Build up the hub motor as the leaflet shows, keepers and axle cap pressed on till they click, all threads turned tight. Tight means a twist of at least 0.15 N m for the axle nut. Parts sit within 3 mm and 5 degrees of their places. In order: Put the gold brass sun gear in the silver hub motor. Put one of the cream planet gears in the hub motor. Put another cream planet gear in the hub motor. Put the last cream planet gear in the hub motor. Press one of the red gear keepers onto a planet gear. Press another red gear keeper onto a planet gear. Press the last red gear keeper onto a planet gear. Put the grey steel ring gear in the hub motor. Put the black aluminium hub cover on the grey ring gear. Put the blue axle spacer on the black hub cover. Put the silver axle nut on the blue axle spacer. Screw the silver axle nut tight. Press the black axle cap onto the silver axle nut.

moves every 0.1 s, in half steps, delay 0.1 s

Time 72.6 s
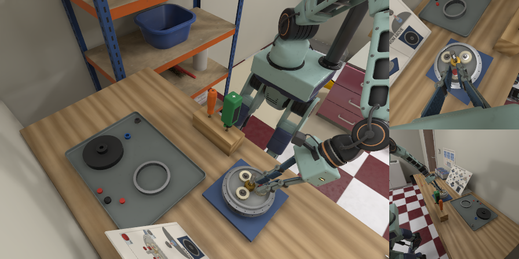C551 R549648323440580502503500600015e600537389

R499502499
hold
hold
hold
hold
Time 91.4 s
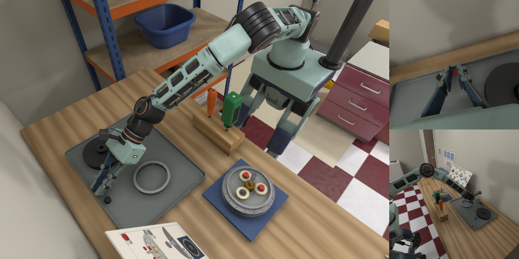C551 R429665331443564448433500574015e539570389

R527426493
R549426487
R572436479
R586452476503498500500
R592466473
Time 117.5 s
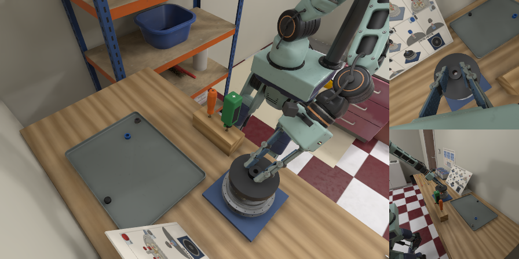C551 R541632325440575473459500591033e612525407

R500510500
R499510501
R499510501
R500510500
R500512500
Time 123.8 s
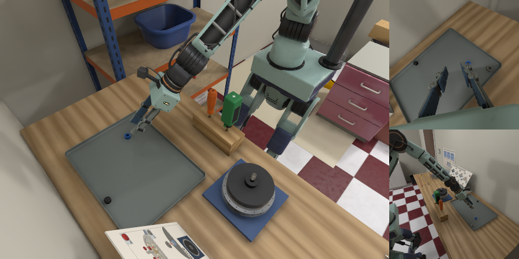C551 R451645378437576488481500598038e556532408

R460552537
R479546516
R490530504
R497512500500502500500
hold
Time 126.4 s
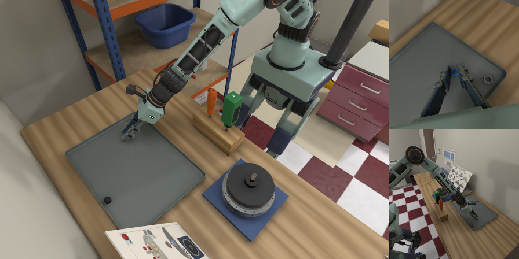C551 R441666384437577490484500599019e546546400

R521424479500496500500
R537424458500492500500
R552440439500490500500
R561456428500490500500
R564470425501490499500
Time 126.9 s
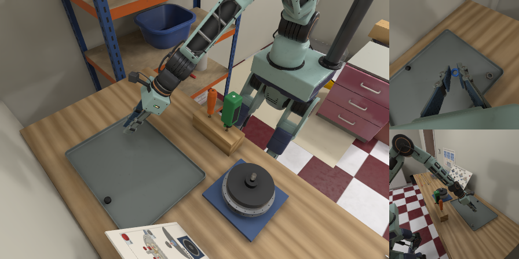C551 R450647373437576485477500597019e557533406

R568474421501488499500
R569476425500488500500
R571476426500488500500e551486489
R576476429500486500500e549486493
R579476435500486500500e548484500
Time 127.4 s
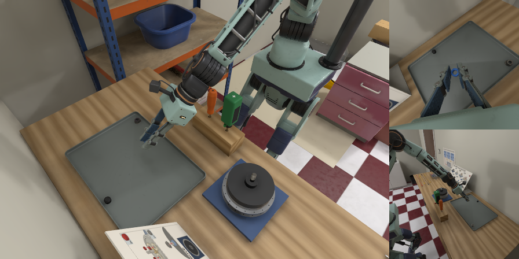C551 R470640352439576479467500594019e570529403

R583474442500488500500e549482504
R585474446499488499500e548482508
R589476453499486499500
R595476459500486500500
R599476463501486499500
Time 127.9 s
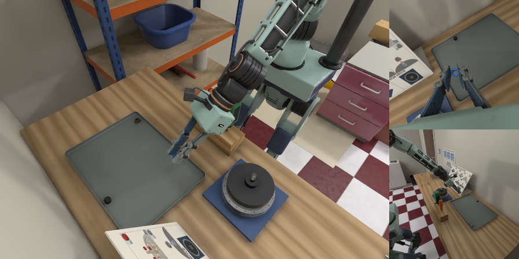C551 R493633337442576470455500589019e585524406

R599474469501488499500
R599476477500488500500
R602476480500488500500
R602480480501490499500
R599484480501490499500
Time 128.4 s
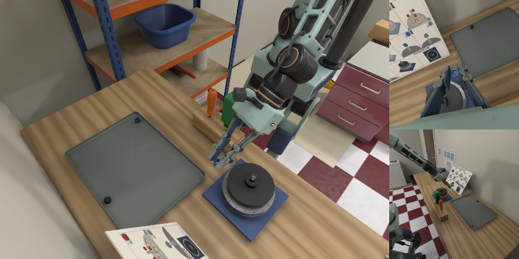C551 R521626329446576464445500583019e597518415

R589498482500490500500e538496513
R576518486500492500500
R547530490
R514532497
R501522499
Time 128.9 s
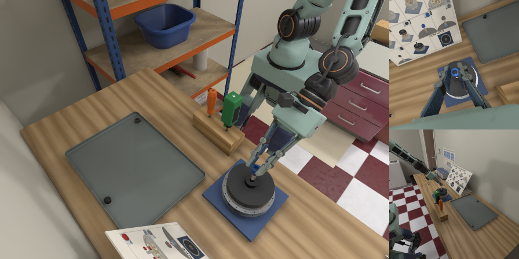C551 R541629325448576461439500580019e606519414

hold
hold
hold
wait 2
R500502500
R500508500
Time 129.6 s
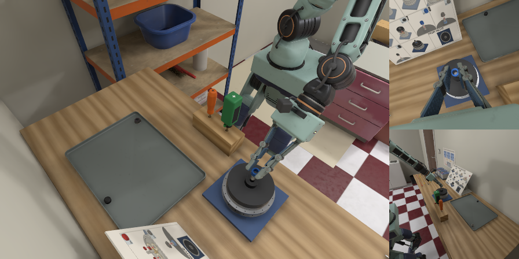C551 R541631325449576461439500580019e606520413

R500510500
R500510500
R501512501
R500512500
R500510500
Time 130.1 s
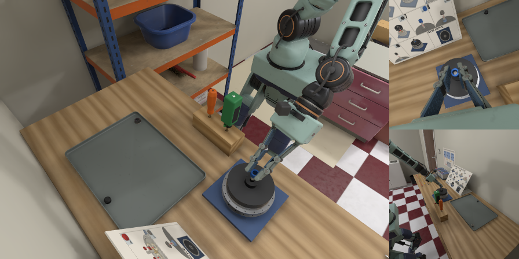C551 R541634325449577461439500579019e607521411

R500510500
R500512500
R500512500
R500510500
R500510500
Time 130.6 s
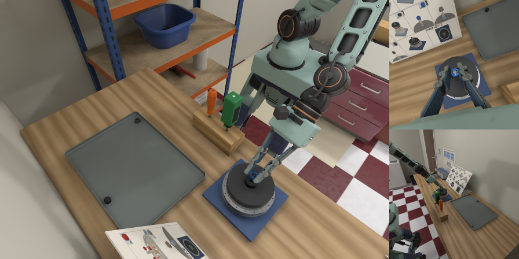C551 R541637325449577461439500579019e609523409

R500512500
R500512500
R500510500
R500510500
R500510500
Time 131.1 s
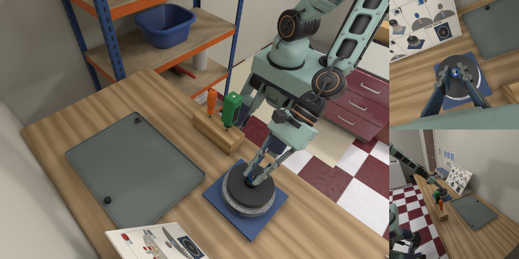C551 R541640325449577461439500579019e611525406

hold
R500500500
hold
hold
hold
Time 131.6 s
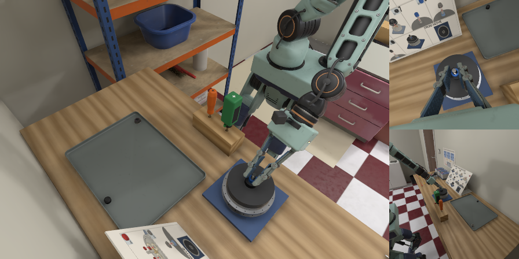C551 R541640325449577461439500579019e611525406

hold
hold
R500500500500500500510
R500500500500500500509
hold
hold
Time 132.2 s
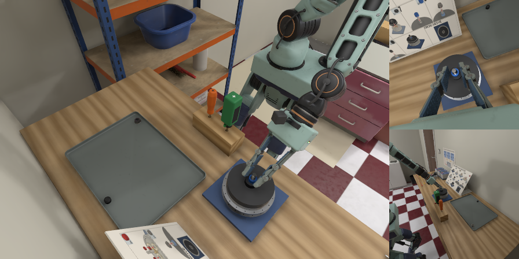C551 R541640325449577461439500579029e611525406

R500498500
R500476500
R499446501
R482428504499502501500
R455422509497506503509
R426450514499508504500
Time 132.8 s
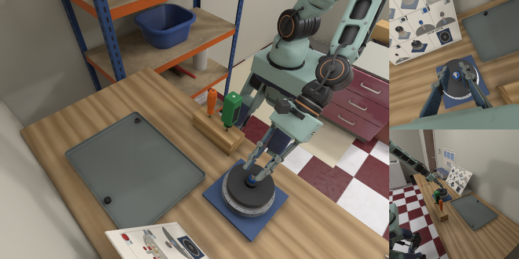C551 R538627326448576461440500580029e603518416

R404480520497508506500
R393500520496508504500
R390504523496506504500
R394504527
R395504531499502504500
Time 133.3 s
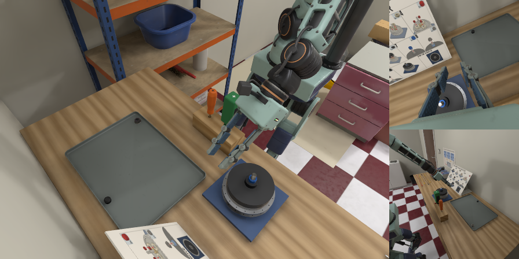C551 R511623332442573463446500584038e593519413

R398508540
R407512548497498503500
R411514561497496503500
R419518566499496501500
R425520575500494500500
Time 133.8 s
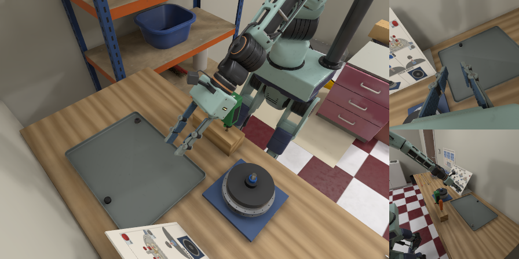C551 R484627346441571461445500583038e579520413

R432522582500492500500
R439522586500490500500e445502530
R446526591501488499500
R449526593501486499500
R455528596500484497500
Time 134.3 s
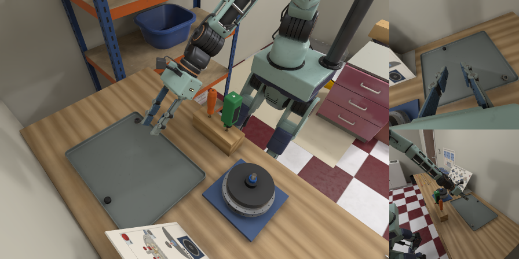C551 R467633369445572456437500578038e563521421

R458528593501484496500
R456530598503482497500
R458532593503480497500
R459538592504480496500
R460550579506480497500
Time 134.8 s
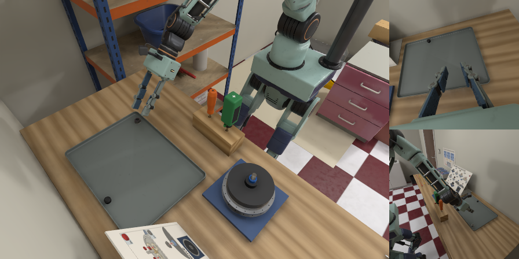C551 R455642396456574449425500566038e546528426

R465560564504478499500
R475558537501484499500
R487546510501496499500
R496528499
hold
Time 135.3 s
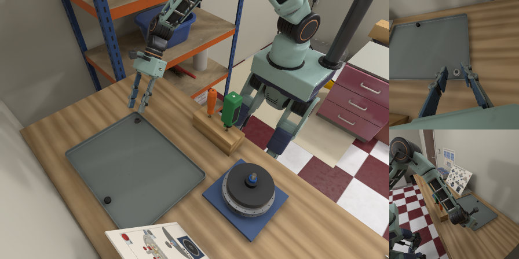C551 R449656407465577446417501555038e532539427

R500500500
hold
hold
hold
R496514493500498500500
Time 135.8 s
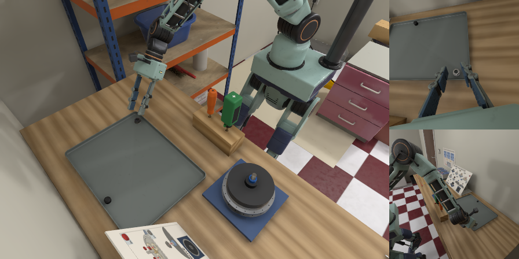C551 R449657407464577447417500556038e533539427

R493528487500496500500
R492538489
R496536493
R500530497
R500520500
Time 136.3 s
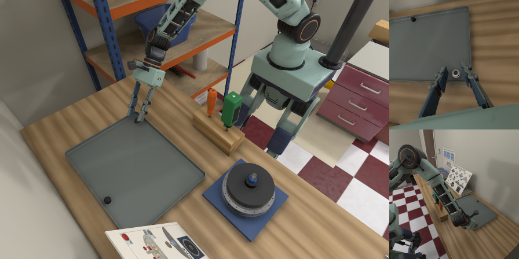C551 R447665405466577446416500554038e528545426

hold
hold
R500500500
R500500500500498500463
hold
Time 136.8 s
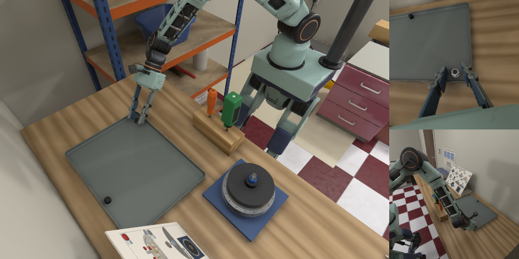C551 R447667405465577446416500554038e527546426

hold
hold
hold
hold
hold
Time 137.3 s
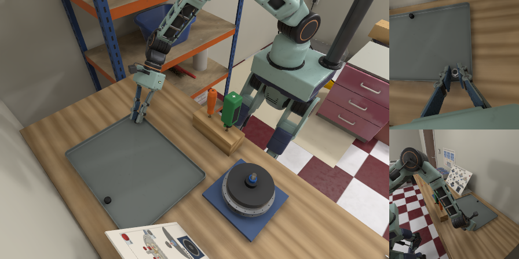C551 R447667405466577446415500553018e527546426

hold
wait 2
R500470500
R500440497499502501500
R507416484499506501500
R514414466497512503500
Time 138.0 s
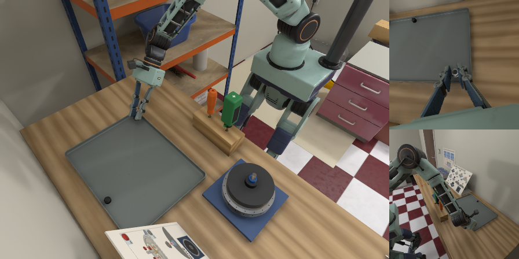C551 R447658404464576446416500555018e533539427

R524426442497516503500e569446482
R534446421496516501500
R535464411497514503500
R537468409497514503500
R540468407497514503500
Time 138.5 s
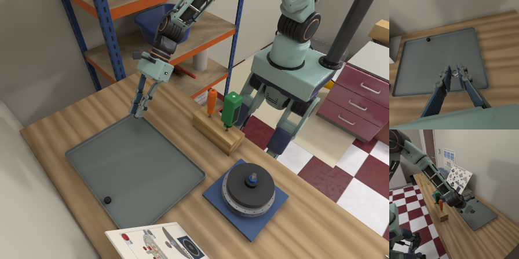C551 R455641385455573449425500566018e551527422

R540470407497512503500
R540472409497510503500
R541470408499512501500
R547470411499510501500
R552470414499508501500
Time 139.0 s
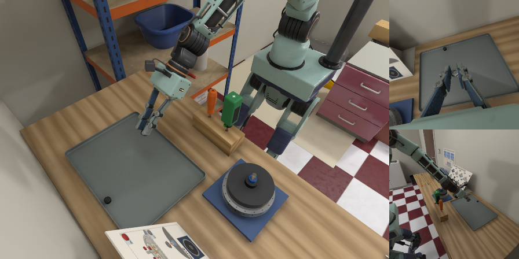C551 R466633359448571453433500574018e564523417

R559472421499508501500
R566474425500508500500
R575478431500506500500
R581478436501504499500
R589482448501504499500
